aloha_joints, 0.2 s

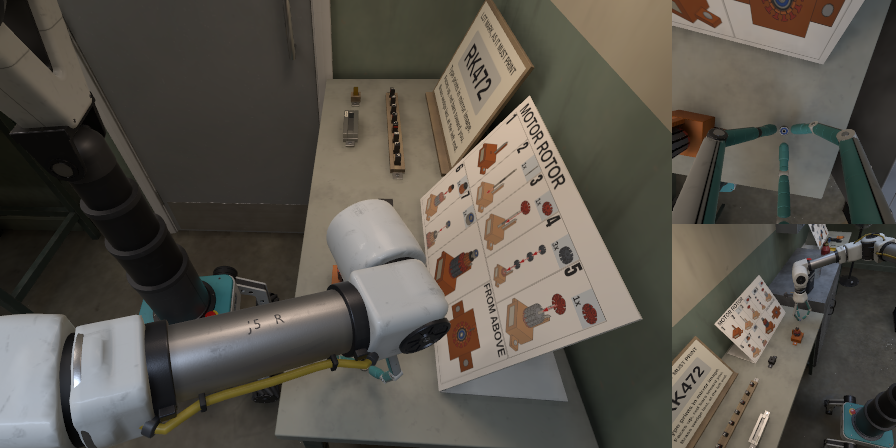R joints 66 67 -80 83 -98 76 -47, 512 -419 27, 0 0 -100, -45 -89 0, 25, tips 0 -19 199, 16 9 199, -16 9 199. Torso joints 443. Base. Camera 463 -639 610, 4 66 -75, 100 -9 -3
[1.147, 1.164, -1.399, 1.447, -1.718, 1.326, -0.821, 0.14, 0.000, -0.019, 0.199, 0.016, 0.009, 0.199, -0.016, 0.009, 0.199, 0.443, 0.000, 0.000, 0.000]

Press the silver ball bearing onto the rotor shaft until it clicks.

[1.128, 1.154, -1.405, 1.429, -1.719, 1.302, -0.874, 0.16, 0.000, -0.020, 0.199, 0.018, 0.010, 0.199, -0.017, 0.010, 0.199, 0.443, 0.000, 0.000, 0.000]
